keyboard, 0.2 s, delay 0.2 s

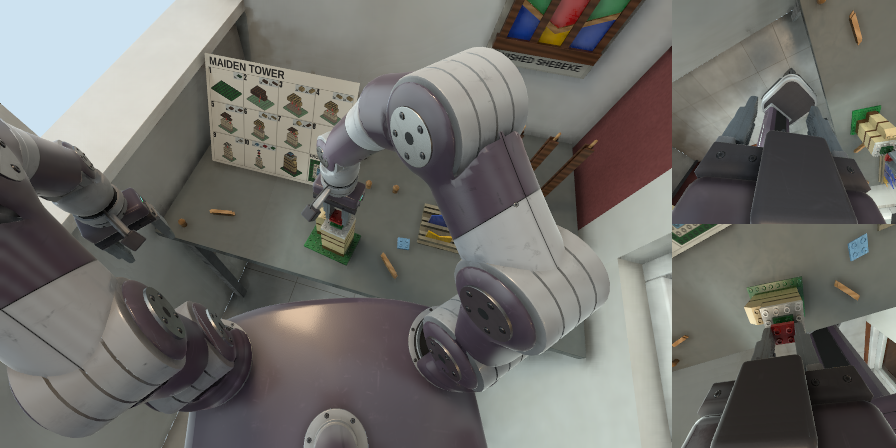R 6 625 357, -1 100 1, 90 1 -44, 31. L -364 556 256, 0 100 0, 79 0 62, 71. Base. Camera 784, 0 88 47, 100 0 0

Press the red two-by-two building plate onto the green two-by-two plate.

R> f5 x10
